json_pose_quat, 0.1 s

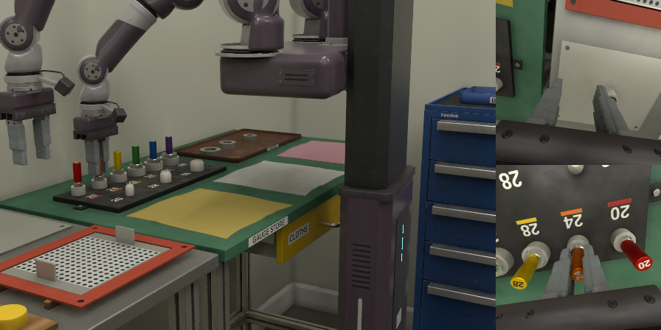R 468 139 897, 0 1 -100, 11 99 1, 17. L 409 411 990, -1 -1 -100, 11 99 -1, 44. Base. Camera -465 1356 1262, 40 -88 -23, -91 -41 -1
{"right": {"position": [0.468, 0.139, 0.897], "rotation": [0.001, 0.054, 0.999, 0.003], "gripper": 0.017}, "left": {"position": [0.409, 0.411, 0.990], "rotation": [0.004, -0.055, -0.998, 0.005], "gripper": 0.044}, "base": [0.000, 0.000, 0.000]}

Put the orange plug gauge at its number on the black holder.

{"right": {"rotation": [0.000, 0.054, 0.999, 0.002], "gripper": 0.044}, "left": {"position": [0.409, 0.411, 0.989], "rotation": [0.004, -0.055, -0.998, 0.004]}}
